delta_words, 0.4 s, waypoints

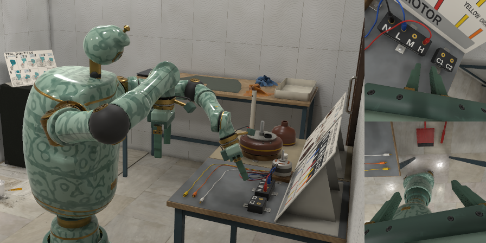R -45 444 1207, 0 100 0, -18 0 -98, 110. L 238 616 1398, 43 87 -24, -10 -22 -97, 21. Base. Camera 1519, 1 29 96, 100 -3 0

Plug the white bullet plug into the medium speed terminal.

R right 0 tipaway 0 L left 69 up 7 near 15 tipnear 11 ccw 20 tipleft 26 B500500500
